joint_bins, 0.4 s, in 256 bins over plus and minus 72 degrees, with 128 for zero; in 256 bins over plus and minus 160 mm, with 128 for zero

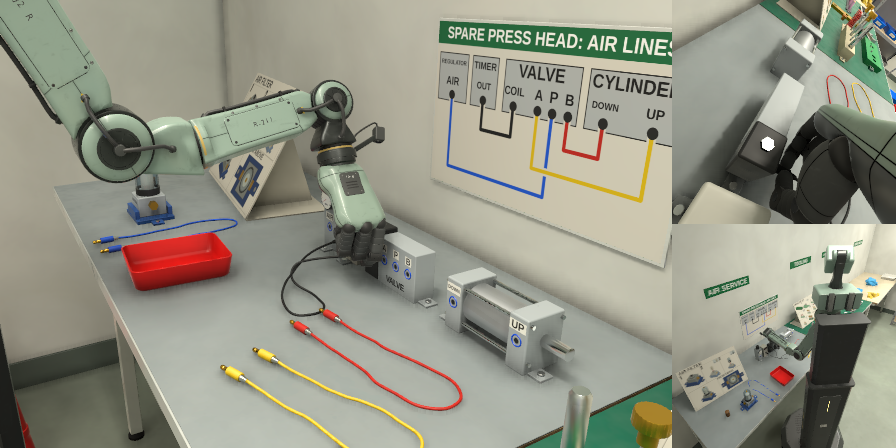R joints -45 18 82 -25 -101 90, 503 319 37, -13 18 -98, 64 -74 -22, 0, tips 22 43 128, 25 66 130, 8 54 76, -13 52 67. Torso joints 721. Base. Camera 741 -623 455, -26 90 -34, 96 28 0

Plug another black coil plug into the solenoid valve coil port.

128 130 125 128 127 130 0 128 128 128 128 128 128 128 128 128 128 128 128 128 128 128 128
